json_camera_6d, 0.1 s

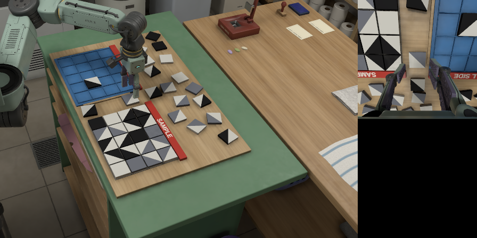R -159 -107 1524, -8 70 70, -46 -65 60, 56. Base. Camera 1081, 8 -71 -70
{"arm": {"position": [-0.159, -0.107, 1.524], "rotation": [-0.885, 0.274, -0.377, -0.459, -0.654, 0.601], "gripper": 0.056}, "base": [0.000, 0.000, 0.000]}

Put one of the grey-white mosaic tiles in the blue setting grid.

{"arm": {"position": [-0.113, -0.089, 1.510], "rotation": [-0.882, 0.286, -0.374, -0.466, -0.647, 0.603], "gripper": 0.056}, "base": [0.000, 0.000, 0.000]}
